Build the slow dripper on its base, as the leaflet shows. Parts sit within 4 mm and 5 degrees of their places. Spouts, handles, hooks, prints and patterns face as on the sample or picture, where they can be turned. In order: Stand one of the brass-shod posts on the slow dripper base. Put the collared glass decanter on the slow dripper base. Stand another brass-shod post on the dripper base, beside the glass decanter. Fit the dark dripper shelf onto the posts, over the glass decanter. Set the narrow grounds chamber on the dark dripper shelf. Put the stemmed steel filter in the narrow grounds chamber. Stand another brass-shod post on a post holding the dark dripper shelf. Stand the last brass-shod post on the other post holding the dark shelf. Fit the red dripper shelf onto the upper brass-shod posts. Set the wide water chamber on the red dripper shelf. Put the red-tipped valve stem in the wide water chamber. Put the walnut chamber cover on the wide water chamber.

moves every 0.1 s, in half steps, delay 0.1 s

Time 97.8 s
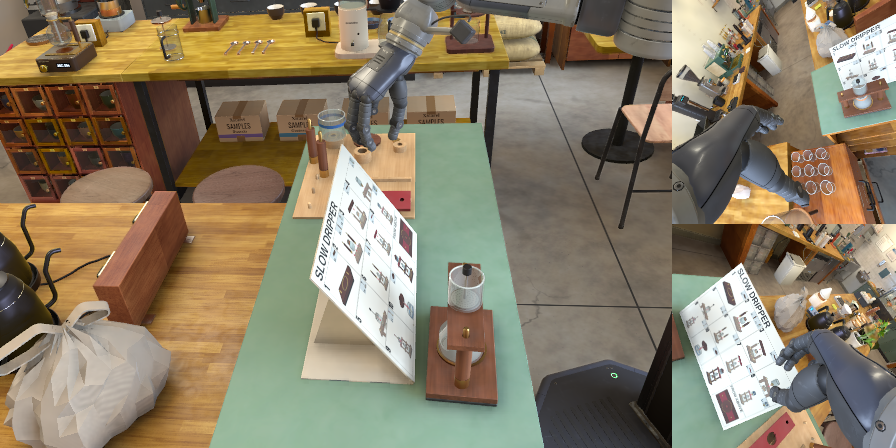C537 R506608455500600500412500453030t514524625i524569626m506569626r490540566l478539559e595563435 L595566345500600500597500523096t515512623i521394624m504394625r487393622l472396602e677563328

R463502604500506500500e429496542
R463504601e431496549
R464508602500504500500e431500555
R464508602500506500500e435504559
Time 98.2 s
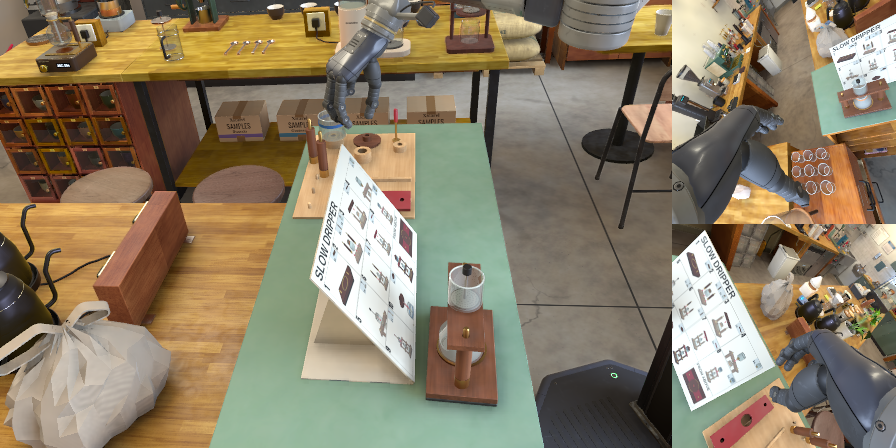C537 R498610477501600500410500456030t514524625i524569626m506569626r490540566l478539559e580563446 L595566345500600500597500523096t515512623i521394624m504394625r487393622l472396602e678563328

R463510601e439504563
R463516601500504500500e441508569
R463520601500506500500e444510575
R465526599e451508576
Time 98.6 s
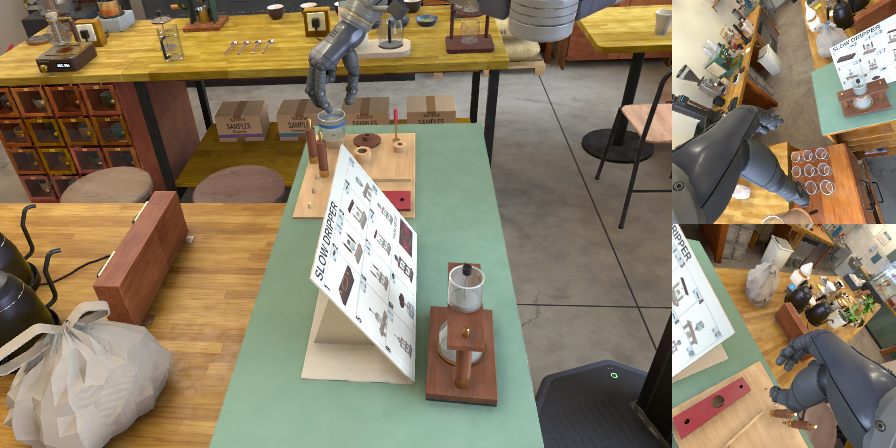C537 R489613499501600500409501459030t514524625i524569626m506569626r490540566l478539559e567564461 L595566345500600500597500523096t515512623i521394624m504394625r487393622l472396602e678563328

R465532597500504503500
R468542591500504503500
R472554581500504500500
R480562560500504500500
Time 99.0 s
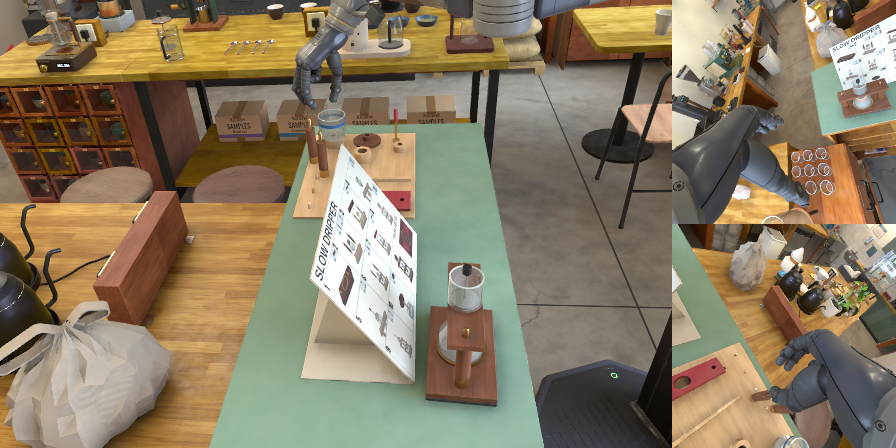C537 R482621516501600500408501461030t514524625i524569626m506569626r490540566l478539559e560567474 L595566345500600500597500523096t515512623i521394624m504394625r487393622l472396602e677563328

R488564539e492528541
R495550518e498520521
R501532504e500516508
R503518500e501510501
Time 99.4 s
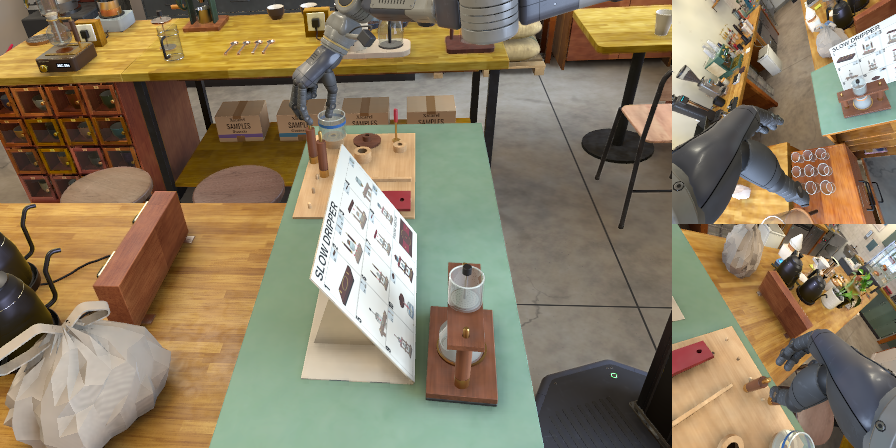C537 R479634523501600500407501463030t514524625i524569626m506569626r490540566l478539559e557573484 L595566345500600500597500523096t515512623i521394624m504394625r487393622l472396602e678563328

R503510500
hold
hold
hold
hold
